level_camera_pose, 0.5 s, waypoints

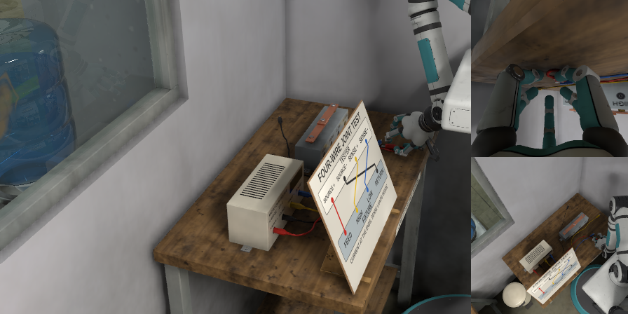R 453 1039 1804, -36 70 62, -79 -58 20, 42, tips 0 -30 146, 27 -8 145, 16 23 147, -17 23 147, -28 -9 146. Base. Camera 1069, -2 51 86, 100 5 0
R613760701464570562421442520042t500500500i500500500m500500500r500500500l500500500 B500500500

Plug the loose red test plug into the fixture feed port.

R613757702464570562421442519042i506498503r500501500
